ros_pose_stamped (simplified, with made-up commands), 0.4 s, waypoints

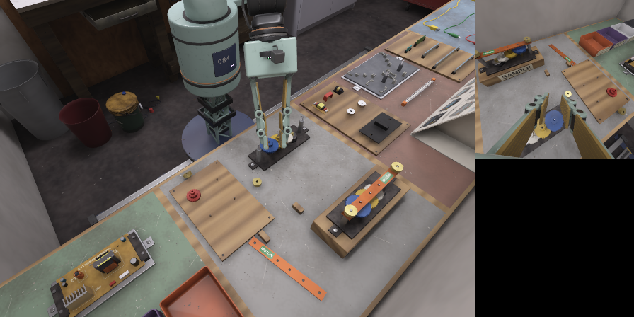R 680 -245 115, 47 -30 -83, -59 -81 -4, 33. Camera 1000 -601 648, -49 36 -79, 63 77 -4
pose: {position: {x: 0.6803, y: -0.2446, z: 0.1148}, orientation: {x: 0.908, y: -0.301, z: 0.282, w: 0.072}}
gripper: {position: 0.0335}

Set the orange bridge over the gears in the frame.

pose: {position: {x: 0.8005, y: -0.3374, z: 0.0956}, orientation: {x: 0.978, y: -0.124, z: 0.159, w: 0.048}}
